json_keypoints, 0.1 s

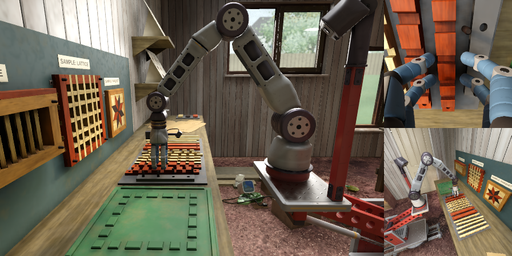R 793 -22 905, 0 0 -100, -3 100 0, 36, tips 18 -26 147, 18 26 147, -18 26 147, -18 -26 147. Camera 657 808 1245, 1 -97 -23, -100 -1 0
{"arm": {"points": [793.0, -21.5, 1025.0, 794.0, -49.8, 905.1, 792.6, 6.2, 905.0], "thumb": [18.4, -25.8, 146.8], "index": [18.4, 26.2, 146.6], "middle": [-18.4, 26.2, 146.6], "ring": [-18.4, -26.2, 146.6]}}

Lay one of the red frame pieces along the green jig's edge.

{"arm": {"points": [794.0, -23.0, 1011.3, 794.0, -50.4, 891.1, 792.6, 5.6, 891.4], "thumb": [18.4, -26.0, 146.9], "index": [18.4, 25.6, 146.9], "middle": [-18.4, 25.6, 146.9], "ring": [-18.4, -25.7, 146.9]}}
